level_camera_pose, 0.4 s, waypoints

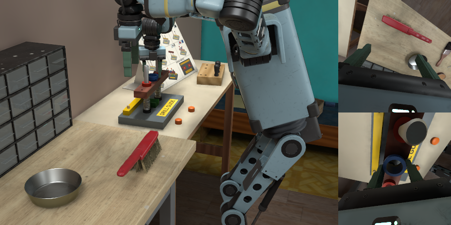R -72 608 1800, 0 100 0, 99 0 15, 52. L -107 382 1212, 0 100 0, -10 0 -100, 110. Base. Camera 786, 0 40 92, 100 0 0
R482652700500600500599500515052 L473595553500600500490500400110 B500500500

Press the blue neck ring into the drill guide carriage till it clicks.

R482656700500600500599500515042
